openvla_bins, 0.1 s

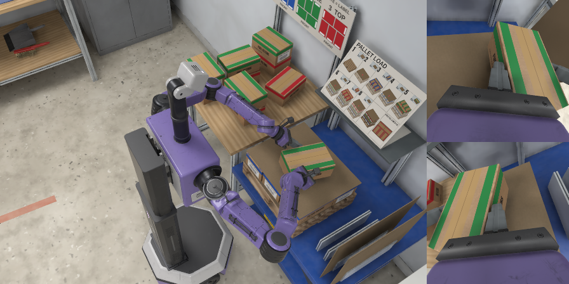R 448 146 1771, 62 -9 78, 52 79 -32, 0. L 407 23 1865, 81 47 36, -3 65 -76, 0. Base. Camera 1705, -2 -60 -80

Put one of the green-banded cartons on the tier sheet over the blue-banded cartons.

139 131 124 130 122 122 0 136 132 124 126 126 125 1 128 128 128
